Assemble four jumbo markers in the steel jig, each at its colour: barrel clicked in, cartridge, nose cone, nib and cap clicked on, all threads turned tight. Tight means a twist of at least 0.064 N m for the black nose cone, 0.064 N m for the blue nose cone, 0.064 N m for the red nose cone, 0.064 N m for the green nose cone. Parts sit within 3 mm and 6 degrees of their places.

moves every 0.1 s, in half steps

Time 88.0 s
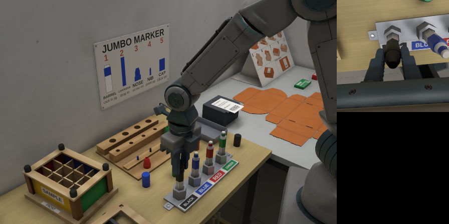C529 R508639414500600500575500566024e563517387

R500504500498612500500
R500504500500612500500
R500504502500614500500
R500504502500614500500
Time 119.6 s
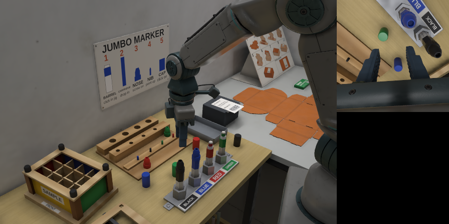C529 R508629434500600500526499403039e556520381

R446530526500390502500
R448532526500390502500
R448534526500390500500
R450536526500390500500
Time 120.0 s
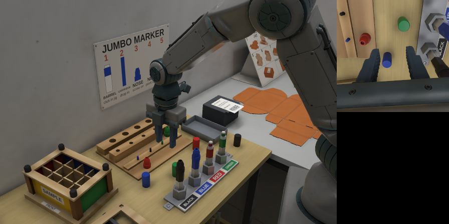C529 R497635439500600500586499449039e548525390

R450540526500390500500
R454542524500390502500
R456546522500390502500
R461550519500390502500
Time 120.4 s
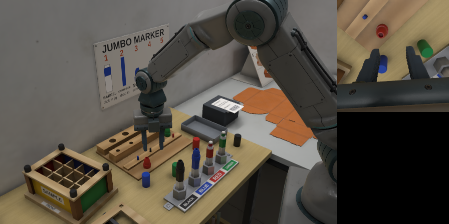C529 R488643444501600499599500515039e541531400

R469556516500390500500
R481546510500414500500e480528532
R490524505500454502500
hold
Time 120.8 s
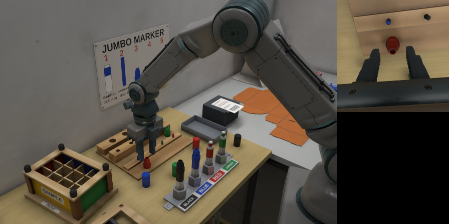C529 R483653447501600499568500573039e536537407

hold
hold
hold
R502518500
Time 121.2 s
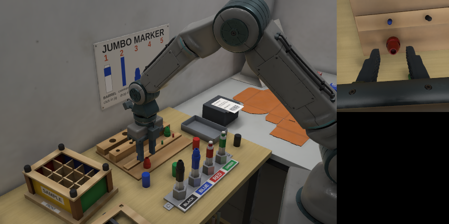C529 R483653447500600500567500574039e537537407

R502536500
R500546500
R500542502
R502530502502500500500
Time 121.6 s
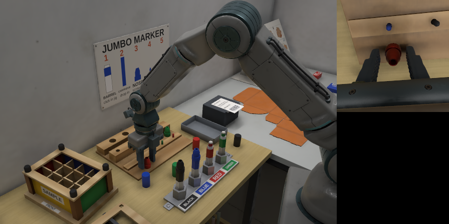C529 R483661447500600500567500574039e533541409

R502516502502500500461
R500504500
hold
hold
R502496500500494500500
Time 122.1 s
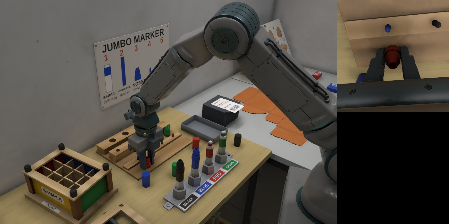C529 R483662447500600500567500574023e533542409

R512474499500466500500
R526448498500434500500
R542436495500406500500
R552442494500392500500
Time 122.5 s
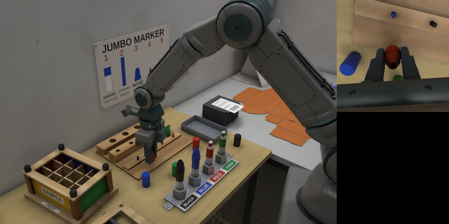C529 R488654446500600500532500595023e541535411

R558448493500386500500
R562452493500384498500
R564454493500384498500
R564454493500384500500
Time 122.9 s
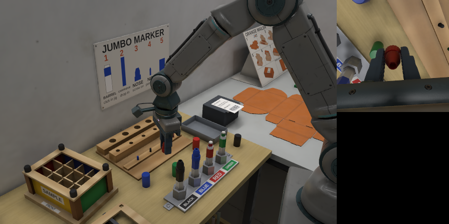C529 R500644445500600500453500588023e556525414

R566456493500384500500
R566458493500384500500
R568460493500384498500
R570462492500384498500
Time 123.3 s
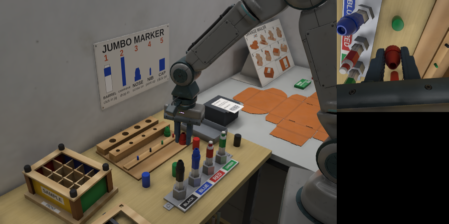C529 R513635443500600500403500526023e571518413

R572466492500384500500
R569474491500384500500
R568492493500384500500
R560510493502392498500
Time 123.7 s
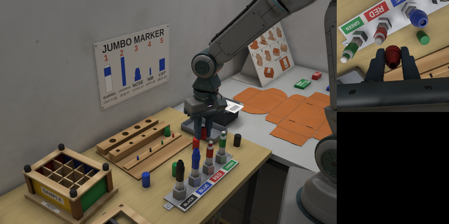C529 R526630441500600500410500456023e584513408

R538512497500430498500
R514506499
R500500500500494500500
hold
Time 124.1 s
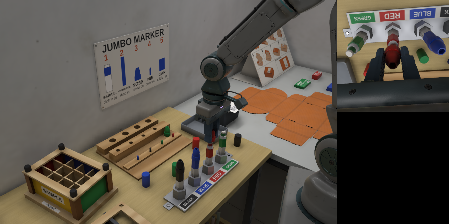C529 R532632441501600500435500424023e586512407

hold
hold
R500520500
R500536500498502500500
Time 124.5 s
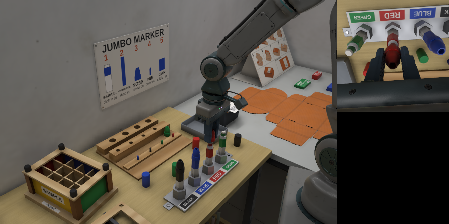C529 R532633441501600500435501424023e585513408

R500534500
R500520500
hold
R500504500
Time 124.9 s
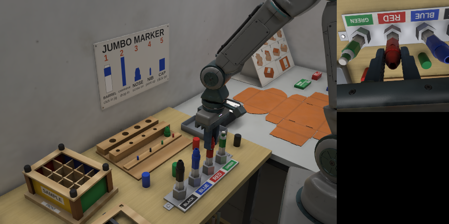C529 R532638441501600500435500424023e583514411

hold
hold
R500502500500544500508
R500504500500590500500
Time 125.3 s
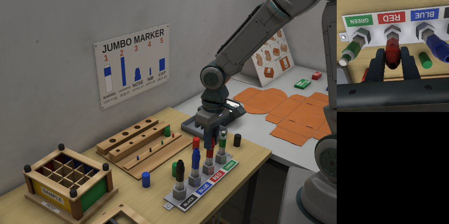C529 R532638441501600499428500431023e583514411

R500504500500614502500
R500504500500616502500
R500504500500616500500
R500504500500616500500
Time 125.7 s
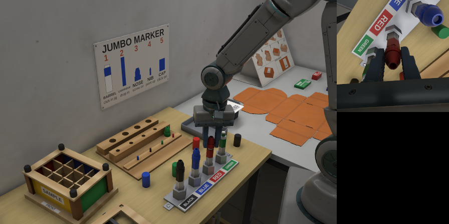C529 R532638441500600500400500503024e581514409

R500504500500618500500
R500504500498618500500
R500504500498616500500
R500504500500616500500
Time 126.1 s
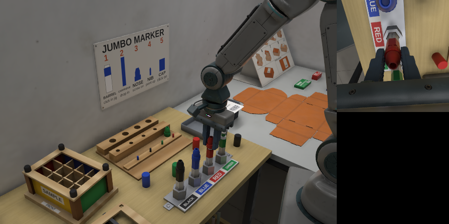C529 R532638441500600500427500568024e580514407

R500504500500616500500
R500504500498618500500
R500504500498618500500
R498504500498616500500
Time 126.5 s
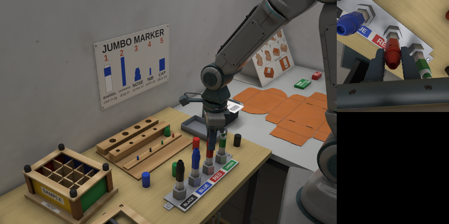C529 R532638441500600500509500600024e578514405

R498504500500616500500
R500504500500616500500
R500504500498618500500
R500504500498618500500
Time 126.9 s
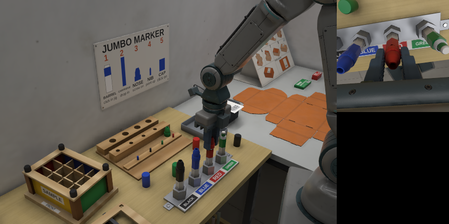C529 R532638441500600500578500562024e576514403

R500504500498616500500
R500504500500616500500
R500504500500618500500
R500504500500618500500e481502485
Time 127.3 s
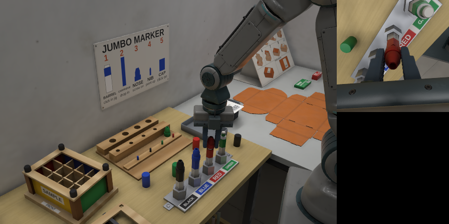C529 R532638441500600500600500496024e575514401

R500504500498616500500
R500504500500616500500
R500504500500616500500
R500504500500618500500
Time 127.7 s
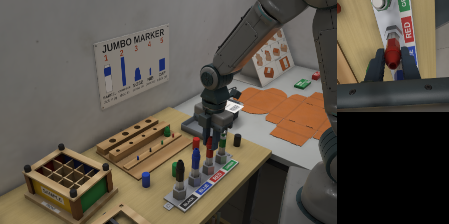C529 R532638441500600500558500419024e572514398

R500504500500618500500
R500504500500616500500
R500504500500616500500
R500504500500618502500
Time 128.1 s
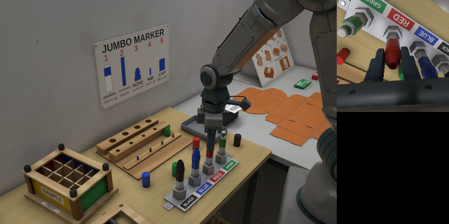C529 R532638441500600500481500402024e569515395

R500504500500618500500
R500506500500608500500e465512465
R500504500500570500500
R500504500500530500500
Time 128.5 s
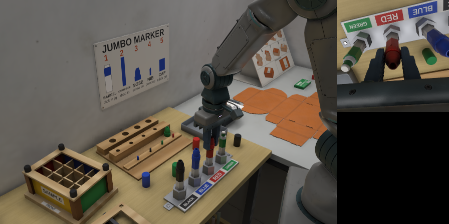C529 R532639441500600500422500437024e564516389

hold
hold
R500504500500500500510
R500504500500500500509
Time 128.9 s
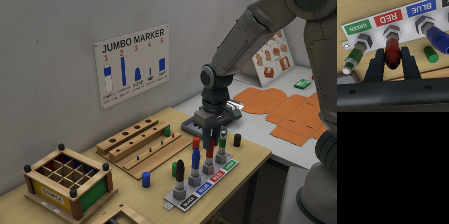C529 R532639441500600500420500440024e564516389

hold
hold
R500500500500492500500e496502494
R500498500500454500500e496502494
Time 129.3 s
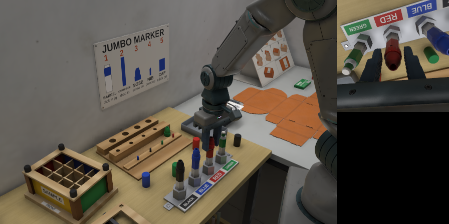C529 R532639441500600500421500438033e563517389

R500496498500412500500
R500496500500390500500
R500496502500384500500
R500498500500382500500
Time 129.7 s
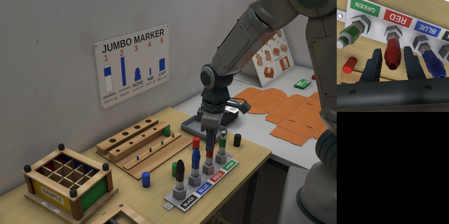C529 R532638441500600500479500402033e566515392

R500498500500382500500
R500500500500384500500
R500500500500384500500
R500500500500384500500
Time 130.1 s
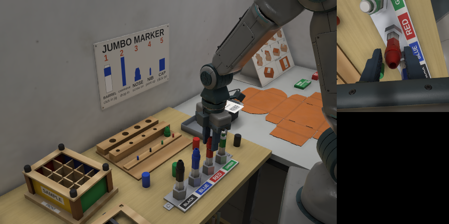C529 R532638441500600500558500418033e570514395

R500500500500384502500
R500500500500384502500
R500500500500382500500
R500500500502382500500
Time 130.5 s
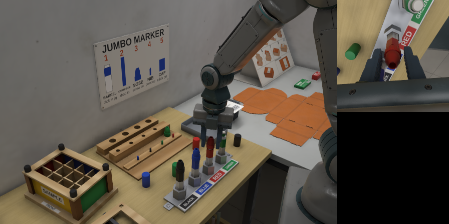C529 R532638441500600500599500487033e573514399

R500500500502384500500
R502500500500384500500
R500500500500384500500
R498500500500382500500
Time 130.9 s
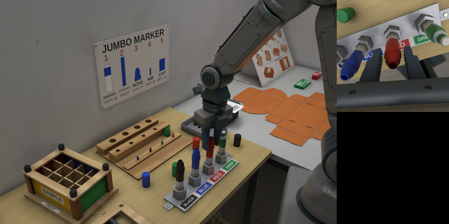C529 R532638441500600500583501556033e575514401

R500500500502382500500
R500500502502384500500
R500500500500384500500
R500500500500384500500
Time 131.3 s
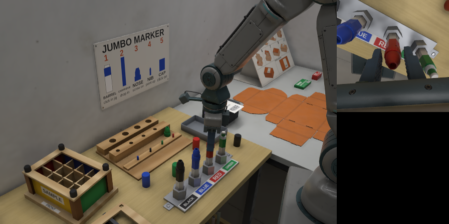C529 R532638441500600500505500600033e576513403

R500500500500382500500
R500500500502382500500
R500500500502384500500
R500500500502384500500
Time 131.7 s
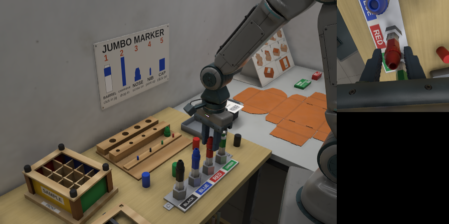C529 R532638441500600500438500578033e578513405

R500500500500384500500
R500500500500382500500
R500500500500382500500
R500500500500384500500
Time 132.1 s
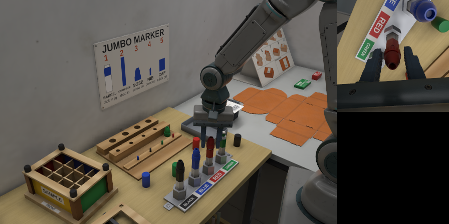C529 R532638441500600500400500497033e579514407

R500500500502388500500
R500500500500414500500
R502500500500444500500
R500500502500462500500
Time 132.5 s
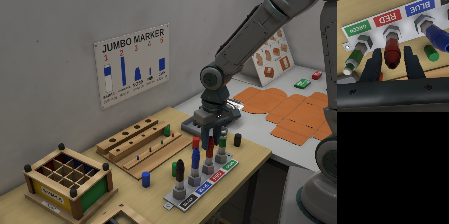C529 R532638441500600500420500440033e581514409

R500500500500466500500
R500498500500466500500
R500500500500466500500e513502515
R500500500500472500500e520502525
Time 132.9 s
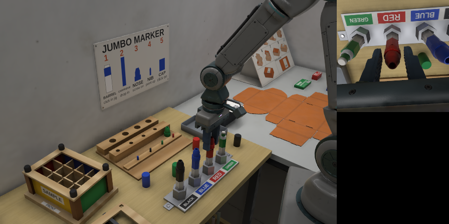C529 R532638441500600500438500422033e582514410

R502500502500484500500
R500500500
hold
hold
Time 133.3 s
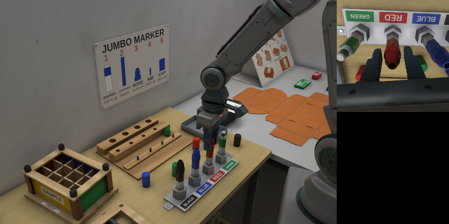C529 R532638441500600500443500418033e583514412

hold
R500500500500502502489
hold
R502500500500500500500
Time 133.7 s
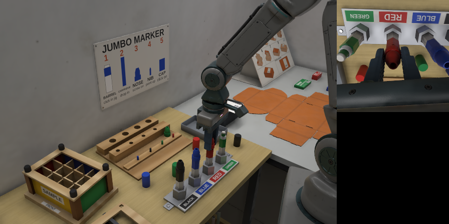C529 R532638441499600500443500418024e584514412

hold
R500500500500520500500
R500500500500564500500
R500502500498600500500
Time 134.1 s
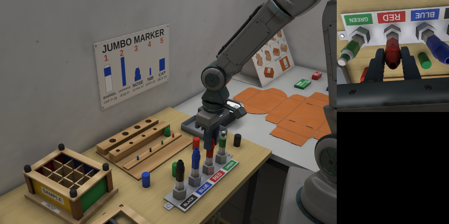C529 R532638441500600500429500430024e583514412

R500504500498614500500
R500504500498618500500
R500504500500618498500
R500504500500618498500
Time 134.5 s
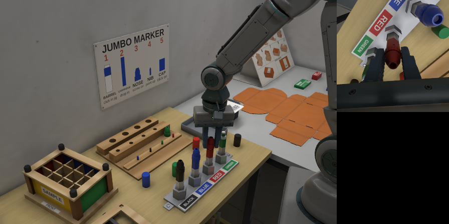C529 R532639441500600500400500504024e581514409

R500504500500616500500
R500504500500616500500
R500504500498616500500
R500504500498618500500
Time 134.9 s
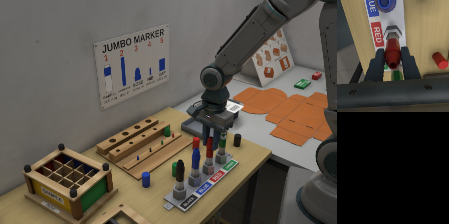C529 R532639441500600500435500576024e579514407

R500504500500618500500
R500504498500618500500
R498504500500616500500
R500504500498616500500
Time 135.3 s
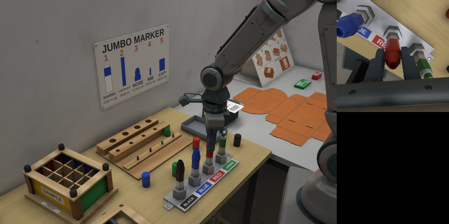C529 R532639441500600500502500600024e578514405

R498504500498618500500
R500504500500618500500
R500504500500616500500
R500504500500616500500
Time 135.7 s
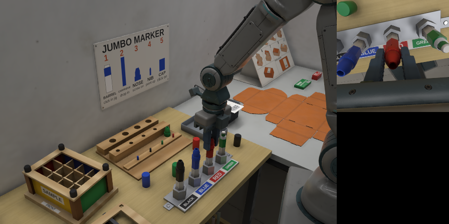C529 R532639441500600500581500559024e576514403

R500504500498618500500
R500504500498618500500
R500504500500616500500
R500504500500616500500
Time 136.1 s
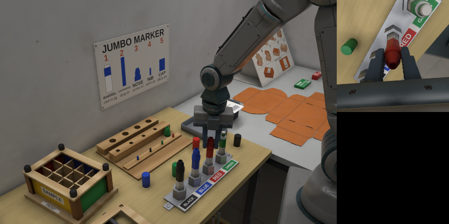C529 R532639441500600499600500491024e574514401

R500504500500618500500
R500504500500618500500
R500504500500616500500
R500504500498616500500
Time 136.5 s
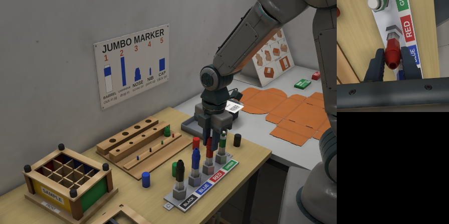C529 R532639441500600500552500415024e572514399

R500504500498618500500
R500504500500618500500
R500504500500618500500
R500504500500616500500
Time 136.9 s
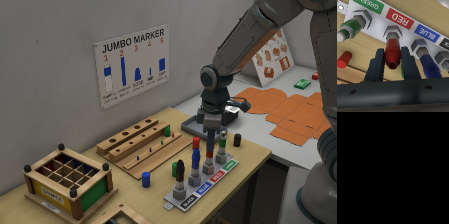C529 R532639441500600500473500404024e569515396

R500504500500616500500
R500504500500596500500e472508472
R500502500500554500500
hold
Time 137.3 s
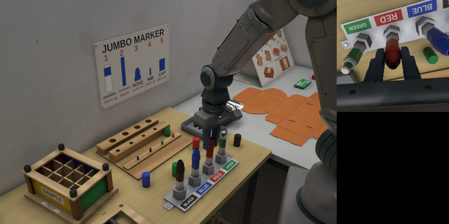C529 R532639441500600500421500439024e565516391

hold
R500502500500498500509
hold
hold
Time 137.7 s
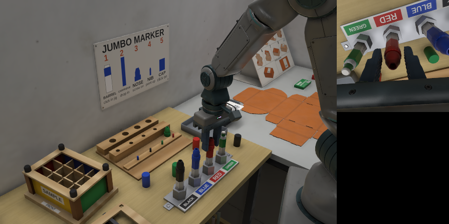C529 R532639441500600500420500440033e565516391

hold
R500500500500496500500
R500500500500460500500e498502496
R500498500500416500500
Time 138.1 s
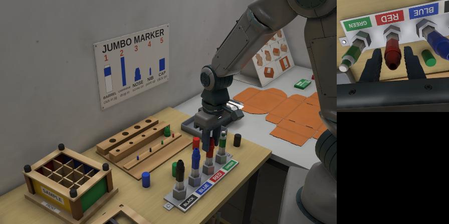C529 R532639441500600500432500426033e565516391

R500498500500388500500
R500498500500382500500
R500498500500382500500
R500498500500384500500
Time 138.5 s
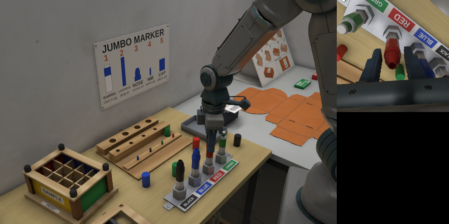C529 R532639441500600500508500400033e569515394

R500500502500384500500
R500500500500384500500
R500500500500384500500
R502500500500382500500
